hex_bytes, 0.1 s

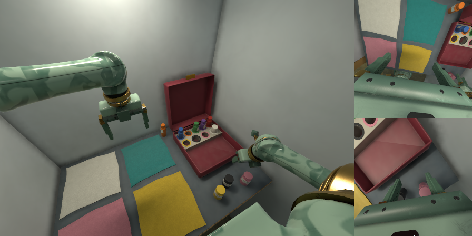R 308 578 351, -3 94 35, 100 0 6, 64. L -165 342 325, 0 100 0, 90 0 43, 110. Camera 697, 0 66 75, 100 0 0

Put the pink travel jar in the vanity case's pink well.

79282E7F28008008006B4800801800800800800000
